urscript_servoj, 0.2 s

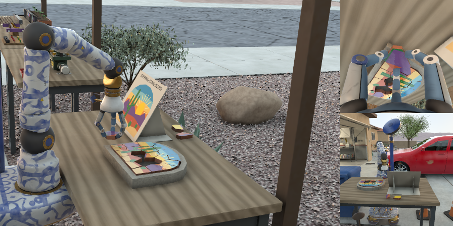R joints -32 -5 -13 125 -1 60 15, 349 99 83, 0 0 -100, 100 9 0, 43, tips 0 -30 146, 25 15 146, -26 15 146. Torso joints 416. Base. Camera -183 -1535 709, 41 86 -30, 91 -41 6
servoj([-0.5663, -0.0891, -0.2256, 2.1794, -0.0185, 1.0494, 0.2631])
rq_move(177)
set_thumb([0.000, -0.030, 0.146])
set_index([0.025, 0.015, 0.146])
set_middle([-0.026, 0.015, 0.146])
set_torso([0.416])
set_base([0.000, 0.000, 0.0000])

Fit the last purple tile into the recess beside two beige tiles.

servoj([-0.5341, -0.0833, -0.2399, 2.1721, -0.0194, 1.0499, 0.3815])
rq_move(204)
set_thumb([0.000, -0.013, 0.140])
set_index([0.005, 0.003, 0.136])
set_middle([-0.006, 0.002, 0.136])
